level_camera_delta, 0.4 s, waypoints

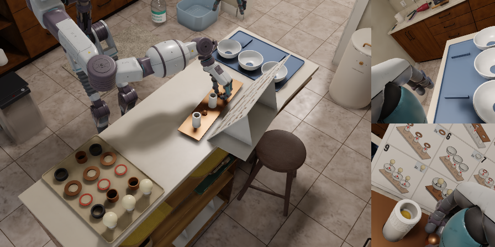R 163 1225 1183, -1 100 0, 73 1 -68, 20, tips 22 38 153, 34 77 154, 9 79 153. L 223 1072 1639, 0 100 -1, -99 0 14, 119, tips 22 14 152, 34 -130 153, 9 -130 155. Camera 1267, 0 78 63, 100 0 0

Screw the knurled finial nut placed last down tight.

R499499499502417499501t499498500i500498501m500498502 L500500500t500500500i499501500m500500500
